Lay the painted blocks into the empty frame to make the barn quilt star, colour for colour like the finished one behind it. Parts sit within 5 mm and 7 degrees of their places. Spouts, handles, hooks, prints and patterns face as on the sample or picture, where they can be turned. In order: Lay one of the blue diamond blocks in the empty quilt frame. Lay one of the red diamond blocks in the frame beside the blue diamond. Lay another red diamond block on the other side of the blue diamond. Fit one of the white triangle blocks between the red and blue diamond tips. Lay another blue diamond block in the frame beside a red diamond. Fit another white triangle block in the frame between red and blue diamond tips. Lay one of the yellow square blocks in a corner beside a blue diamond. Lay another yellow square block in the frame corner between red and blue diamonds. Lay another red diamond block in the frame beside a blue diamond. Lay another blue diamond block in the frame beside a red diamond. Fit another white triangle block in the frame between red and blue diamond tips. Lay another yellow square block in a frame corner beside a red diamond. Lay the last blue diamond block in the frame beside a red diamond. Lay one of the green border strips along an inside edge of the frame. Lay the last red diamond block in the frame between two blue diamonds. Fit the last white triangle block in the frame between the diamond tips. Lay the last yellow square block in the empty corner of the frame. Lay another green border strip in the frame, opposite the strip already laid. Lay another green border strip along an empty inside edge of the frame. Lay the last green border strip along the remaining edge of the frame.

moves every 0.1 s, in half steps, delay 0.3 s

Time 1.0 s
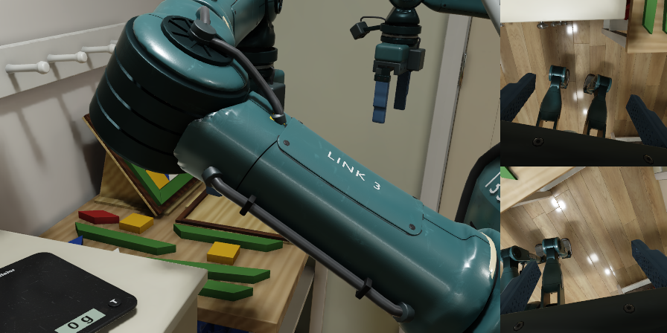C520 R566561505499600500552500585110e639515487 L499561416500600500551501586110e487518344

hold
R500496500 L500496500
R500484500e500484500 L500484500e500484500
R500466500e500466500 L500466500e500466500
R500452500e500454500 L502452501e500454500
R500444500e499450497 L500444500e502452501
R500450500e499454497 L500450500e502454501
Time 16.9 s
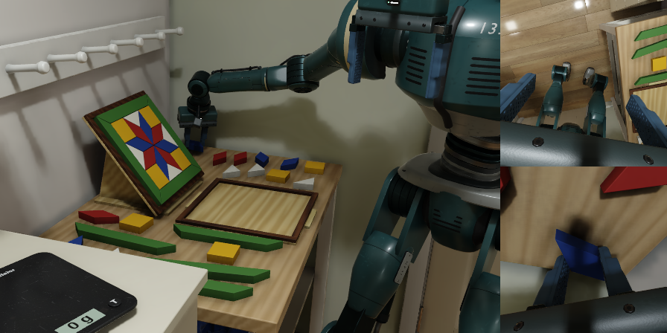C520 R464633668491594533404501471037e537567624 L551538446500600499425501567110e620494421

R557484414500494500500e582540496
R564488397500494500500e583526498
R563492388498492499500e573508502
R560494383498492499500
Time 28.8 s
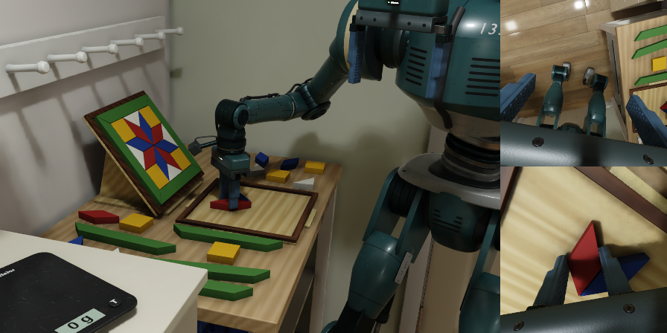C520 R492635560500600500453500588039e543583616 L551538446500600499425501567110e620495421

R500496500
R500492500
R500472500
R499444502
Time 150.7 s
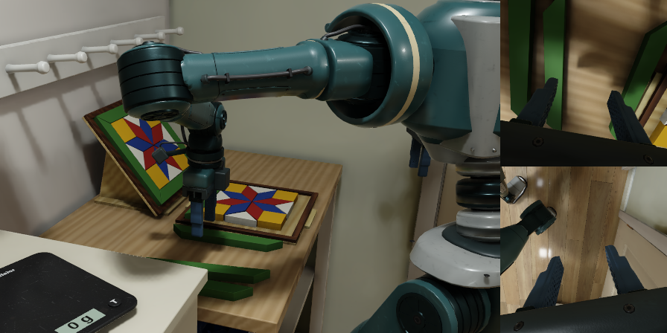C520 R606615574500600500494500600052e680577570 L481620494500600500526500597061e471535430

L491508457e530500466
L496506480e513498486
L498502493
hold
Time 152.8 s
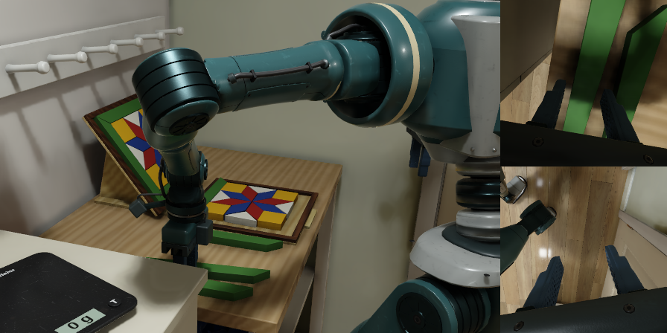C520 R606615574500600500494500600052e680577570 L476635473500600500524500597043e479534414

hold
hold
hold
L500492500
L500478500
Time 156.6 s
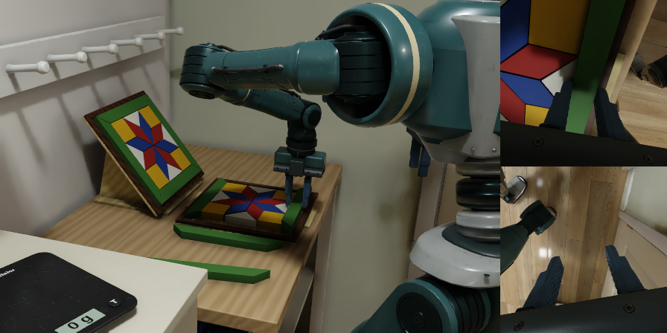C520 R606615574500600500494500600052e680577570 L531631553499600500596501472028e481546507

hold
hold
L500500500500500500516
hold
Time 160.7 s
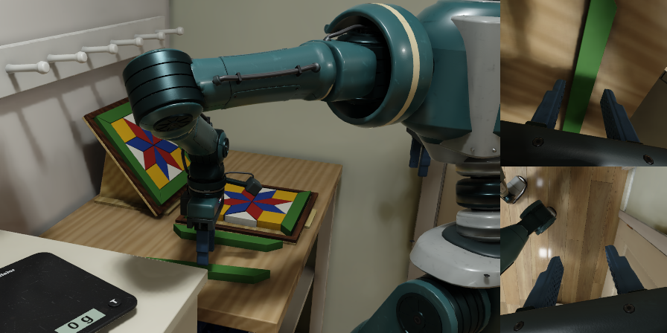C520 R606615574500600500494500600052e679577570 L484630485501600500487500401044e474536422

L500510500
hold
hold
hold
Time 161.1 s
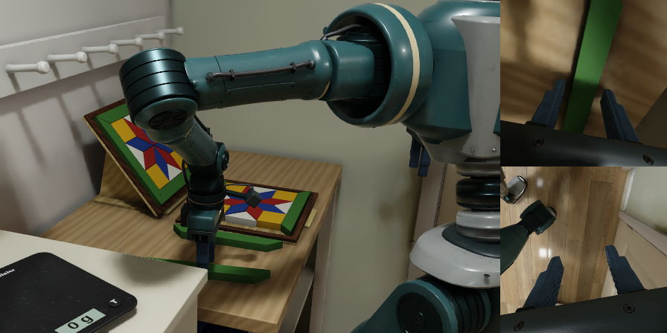C520 R606615574500600500494500600052e679577570 L484635485501600500487500401044e473536425

L500498500500500500481
hold
hold
hold
hold
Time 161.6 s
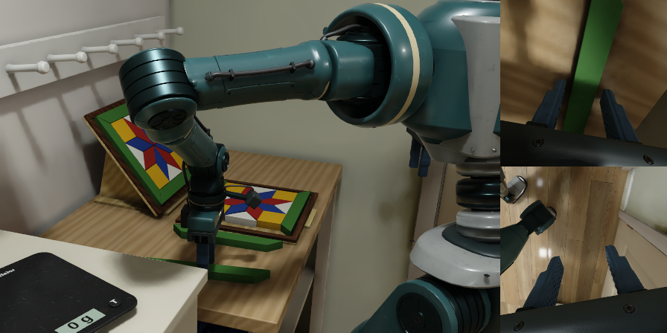C520 R606615574500600500494500600052e679577570 L484635485501600500487500401039e472536426

hold
L500492500500500500496
L500480500
L499468502500498500500
L501464504500492500500
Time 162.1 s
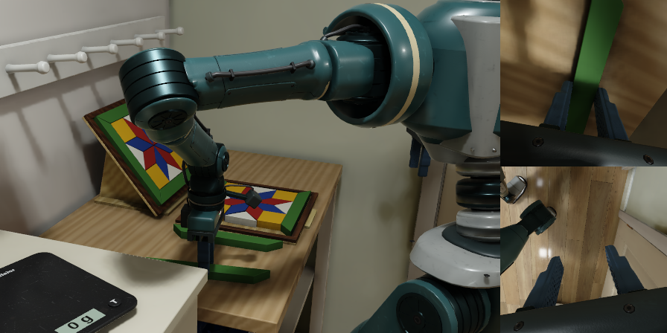C520 R606615574500600500494500600052e679577570 L484635485501600500487500401028e472536426

L503470509498480499500
L506478521500464500500
L509486530500450500500
L510492533500442500500
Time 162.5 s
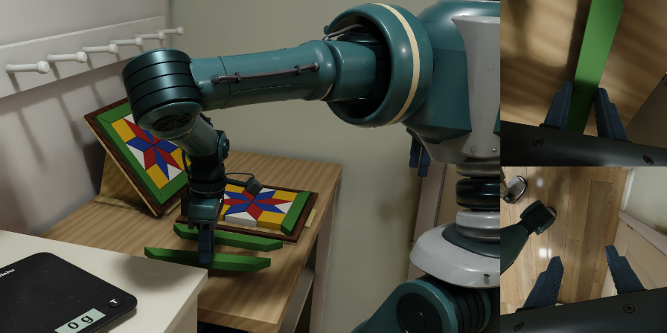C520 R606615574500600500494500600052e679577570 L484629486501600500491500400028e474536422

L509494535500438500500
L509494537500436500500
L511494535501436498500
L511496535501436498500
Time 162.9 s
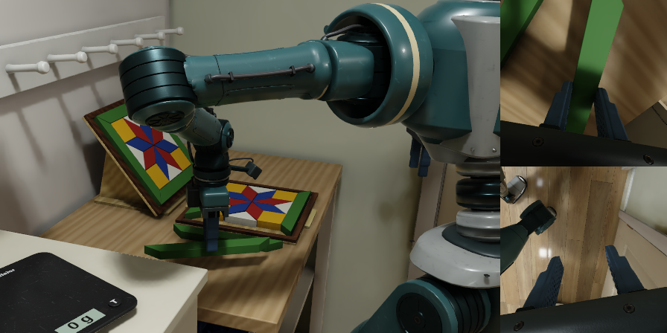C520 R606615574500600500494500600052e679577570 L486626492500600500528500404028e472536427

L511496535500436500500
L509496537502436501500
L511496535502436501500
L511496535500436500500
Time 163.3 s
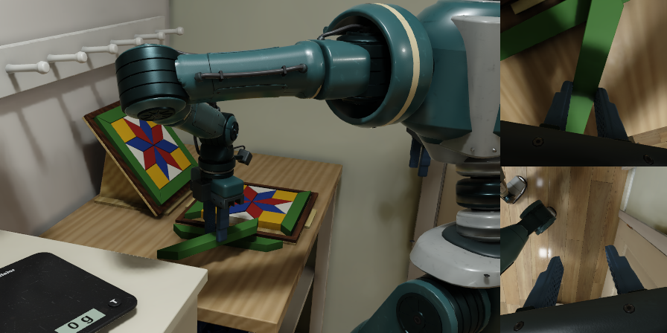C520 R606615574500600500494500600052e679577570 L488625500501600500568500427028e469536435

L511498535501436498500
L509498537501434498500
L509500535500434500500
L511500535500436500500e494502542
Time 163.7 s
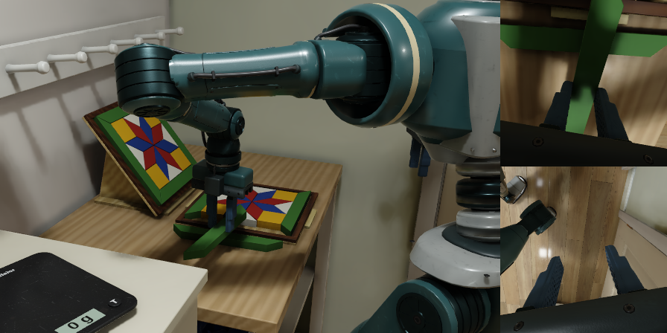C520 R606615574500600500494500600052e679577570 L490624507500600500594500465028e466537443

L511500535500436500500
L509500535500436500500
L509504535500436500500
L511504535501436498500
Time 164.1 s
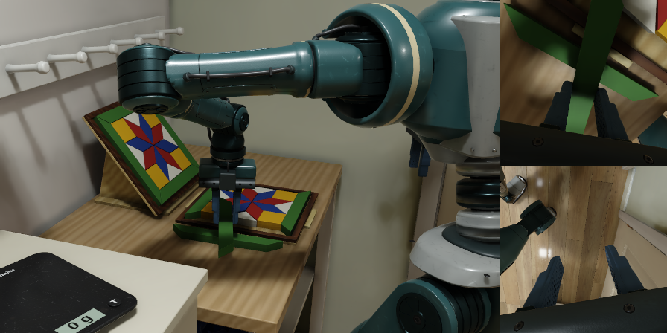C520 R606615574500600500494500600052e679577570 L492624515500600500599500511028e465539451

L511502535501436498500
L509502535500436500500
L509504535500436500500e503504541
L511504535500436500500
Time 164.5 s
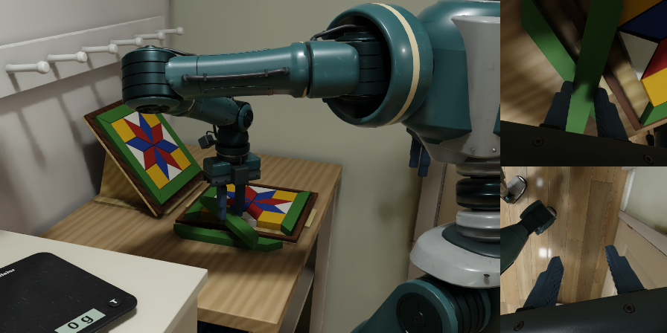C520 R606615574500600500494500600052e679577570 L494625522500600500584500555028e465541459

L510504533500440500500
L507508528500448500500
L506510521500462500500
L504508512500478500500
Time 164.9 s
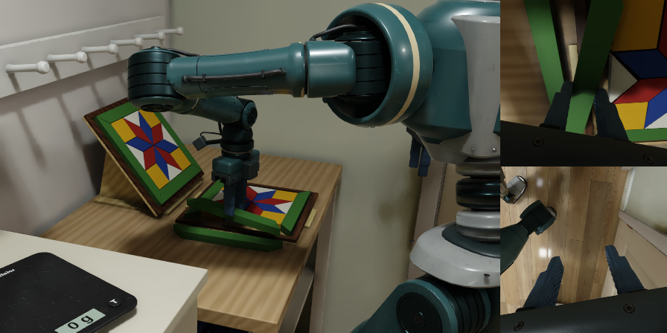C520 R606615574500600500494500600052e679577570 L496625530499600500550501586028e465542467

L501506504502490501500
hold
L500500500500500500500
hold
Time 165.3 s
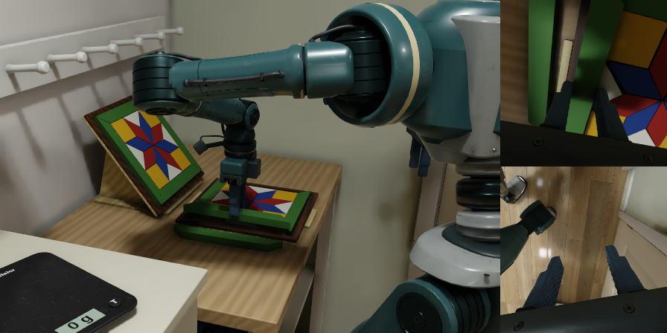C520 R606615574500600500494500600052e680577570 L497627533499600499529501596028e466545472

hold
L500502500
L500506500
L500512500
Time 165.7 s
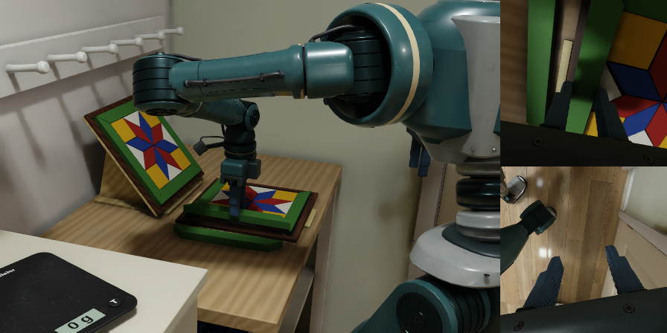C520 R606615574500600500494500600052e680577570 L497628533499600499528501596028e466545472

L502512501
L503510505
L502508507
L500508506
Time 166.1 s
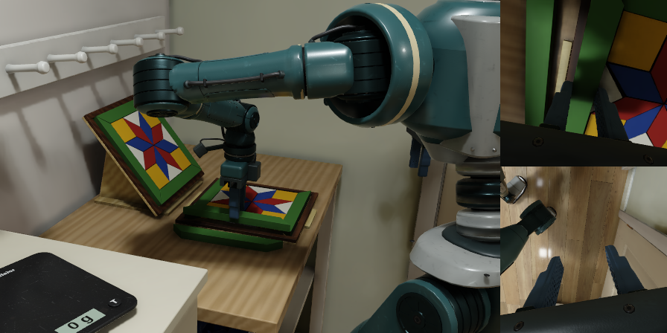C520 R606615574500600500494500600052e680577570 L497629533499600499528501596028e466546472

L501508504
L501508503
L502506501
L500504500
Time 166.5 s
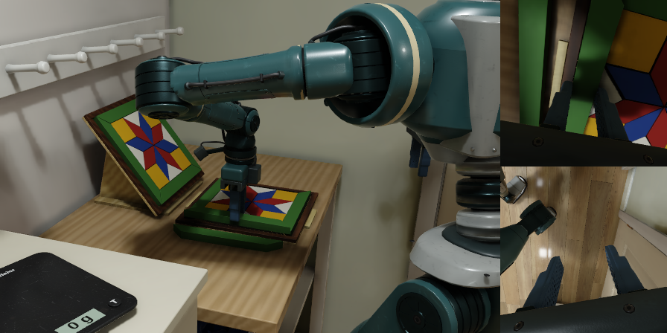C520 R606615574500600500494500600052e680577570 L497631535499600499528501596028e467547473

hold
hold
hold
L500500500500500500516
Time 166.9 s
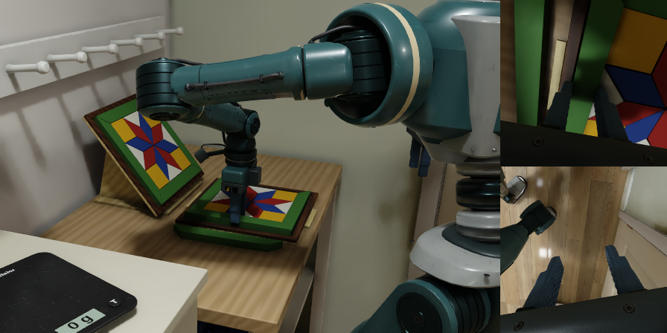C520 R606615574500600500494500600052e680577570 L497632535499600500528501596028e467547474

hold
hold
hold
L500496500
L500492500
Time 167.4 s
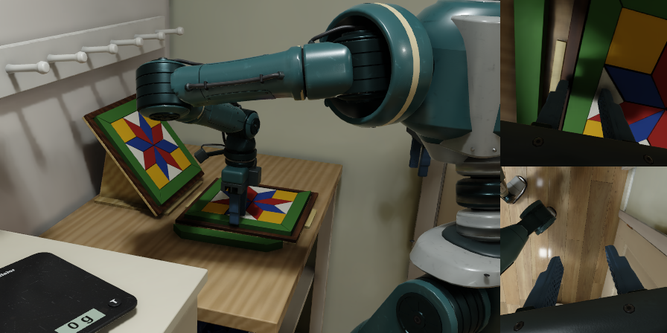C520 R606615574500600500494500600052e680577570 L497632535499600500528501596042e467547474

L491474482
L479452451500496500500
L469444428
L470458427498496499500
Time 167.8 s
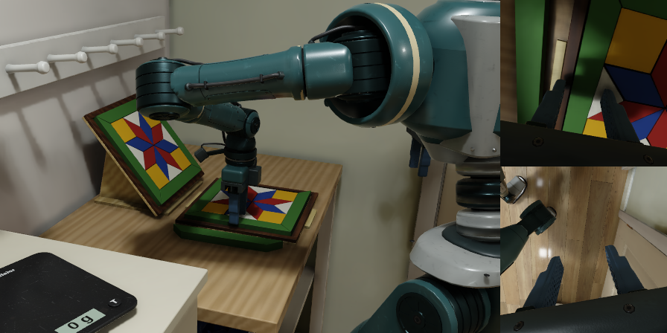C520 R606615574500600500494500600052e680577570 L497632535499600499528501596044e467547474

L479476444498496499500
L490490473
hold
hold
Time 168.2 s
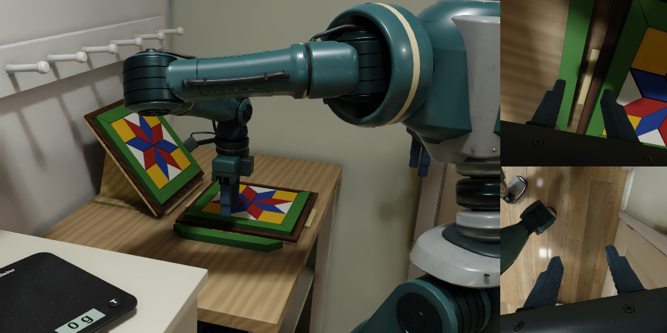C520 R606615574500600500494500600052e680577570 L492622522500600500526501597044e465542458

hold
hold
L500506500
L500514500e499498504
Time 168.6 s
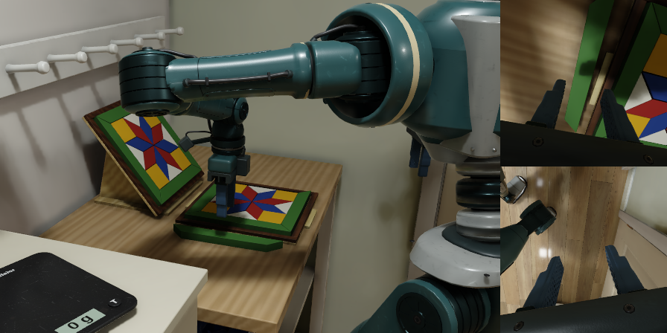C520 R606615574500600500494500600052e680577570 L491621519500600499525501597044e465541454

L498526499e499502508
L498534499
L501542498
L500544500
L500538500
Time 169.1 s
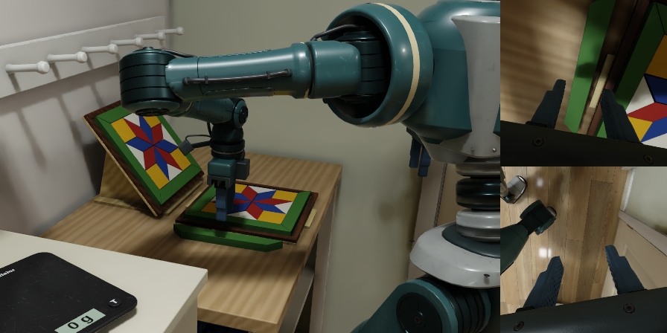C520 R606615574500600500494500600052e679577570 L491623519499600499525501597044e465541455

L500530500
L500520500
L500514500
hold
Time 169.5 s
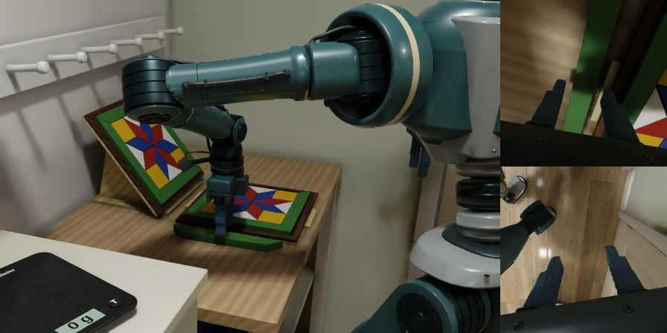C520 R606615574500600500494500600052e679577570 L491632519500600499525501597044e465544458

hold
hold
L500500500500500500481
hold
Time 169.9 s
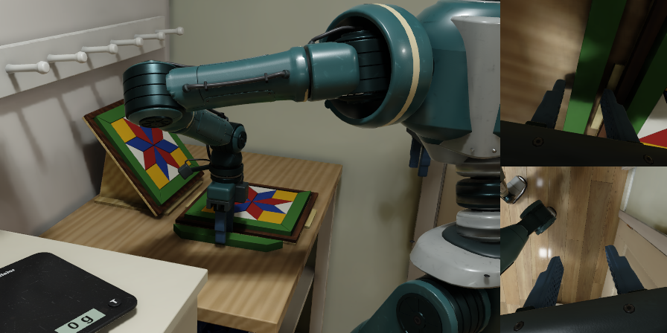C520 R606615574500600500494500600052e679577570 L491635519500600499525501597044e465546458

hold
hold
hold
hold
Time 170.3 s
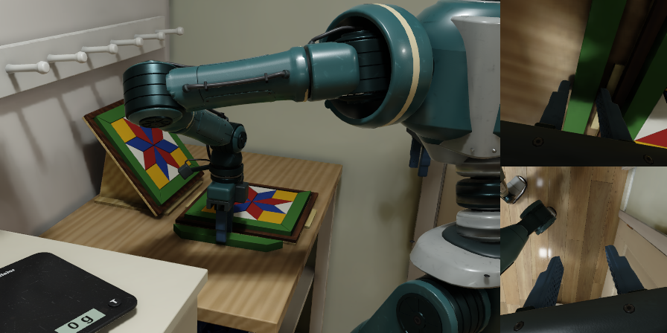C520 R606615574500600500494500600052e679577570 L491635519500600499525501597029e465546458

L500492500500500500496
L500478500
L501468504
L504464512
L511466535
L522472566500502500500e501492566
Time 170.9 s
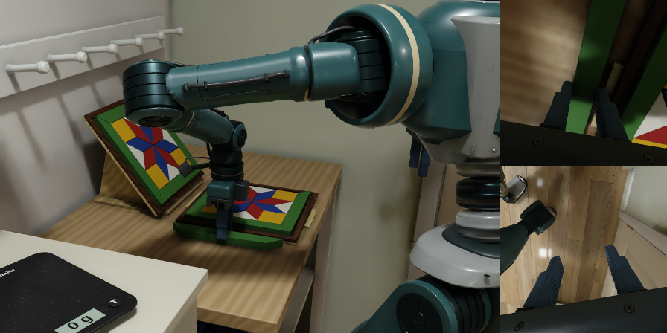C520 R606615574500600500494500600052e679577570 L491633519500600499525501597028e465545458

L531480591
L534486606
L536490611502502501500
L538492614
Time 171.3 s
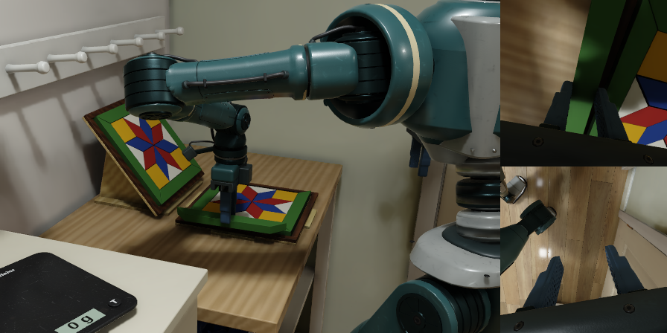C520 R606614574500600500494500600052e679577570 L493627526500600499525501597028e465543464

L538496612
L538500612
L536502611500502500500e558508598
L536504611e567508594
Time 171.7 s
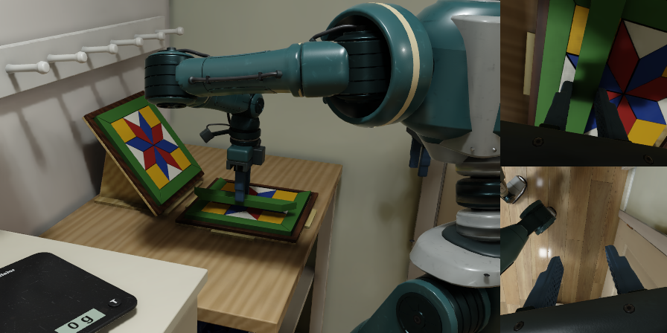C520 R606615574500600500494500600052e679577570 L500624549499600499526501596028e470545486

L534508604502502501500e571514583
L529512588e569516570
L521514564
L511512537
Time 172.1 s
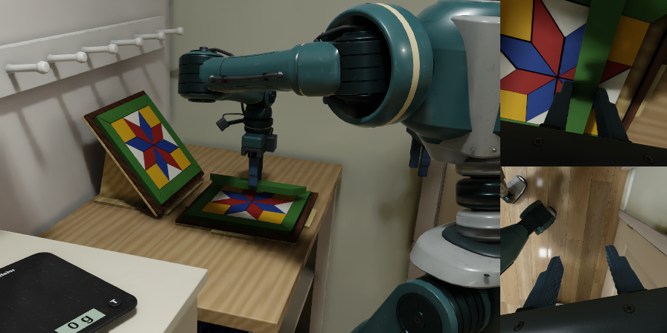C520 R606615574500600500494500600052e679577570 L507624573499600499527502596028e482548507

L502508518
L500502506
hold
hold
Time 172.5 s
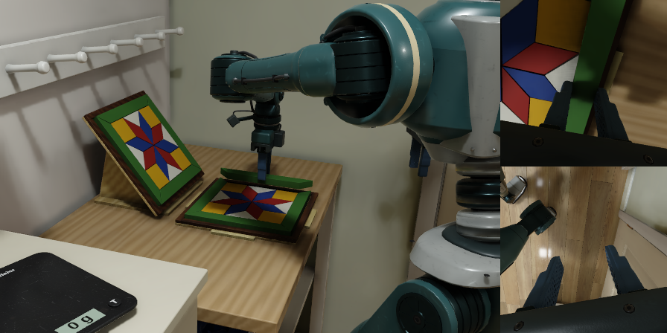C520 R606615574500600500494500600052e679577570 L512627587499600499528501596028e494551518

L498500499
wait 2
L500504500
L501508498
L501512498
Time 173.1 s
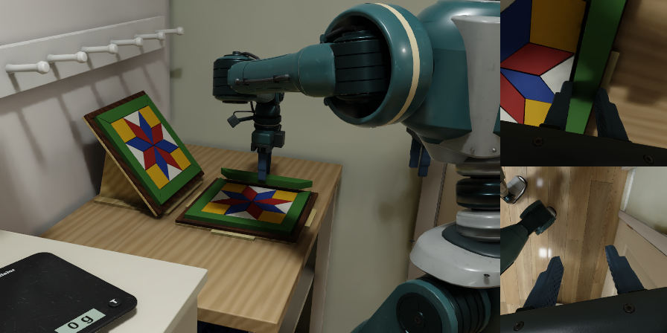C520 R606615574500600500494500600052e679577570 L512627588498600500528501596028e495551519

L500512500
L499512497
L498510493
L498508493
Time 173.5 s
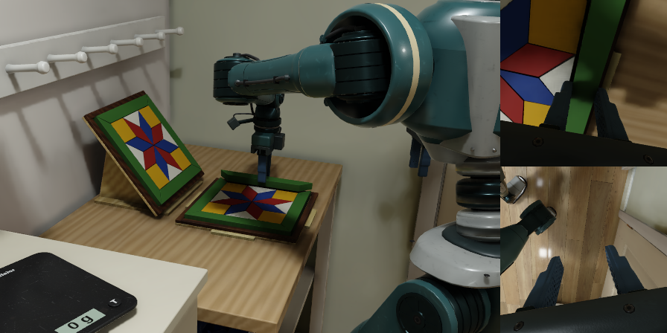C520 R606615574500600500494500600052e680577570 L512629588498600500528501596028e495552519

L499506497
L498506499
L500506500
L500504500
